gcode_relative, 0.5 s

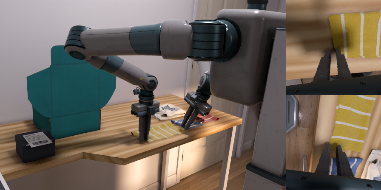R 377 -101 39, 38 5 -93, 93 0 38, 15. L 420 134 20, 0 0 -100, 0 -100 0, 15. Base. Camera -420 916 547, 71 -65 -27, -66 -75 6

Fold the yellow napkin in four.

T1 G91 G1 X3.1 Y10.8 Z14.2 A-2.3 B5.1 C9.2 S19.6
T2 G91 G1 X9.3 Y-0.3 Z15.6 A0.0 B0.9 C0.0 S15.3
